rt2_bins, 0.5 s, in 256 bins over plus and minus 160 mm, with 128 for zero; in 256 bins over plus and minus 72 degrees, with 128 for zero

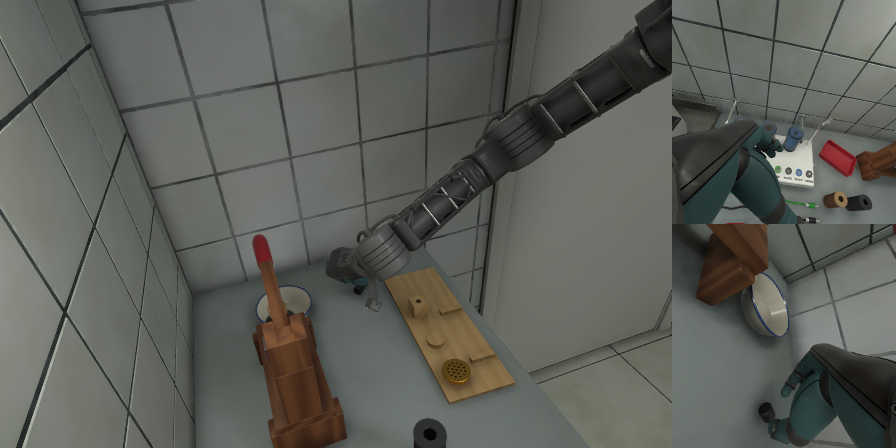R 535 -453 43, -36 -40 -84, 74 -68 0, 18, tips 15 24 124, 15 70 125, 6 44 74, -10 40 66. L 526 249 382, -10 -67 -74, -88 -29 38, 96, tips 15 12 123, 21 -106 124, 4 -106 125, -13 -107 122. Base. Camera 713 205 648, -19 -81 -55, -95 29 -10

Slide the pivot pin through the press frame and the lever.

0 124 124 107 129 127 130 225 128 131 128 128 125 128 128 128 128 128 128 128 128 128 128 128 128 128 0 128 128 128 128 128 128 128 128 128 128 128 128 128 128 128
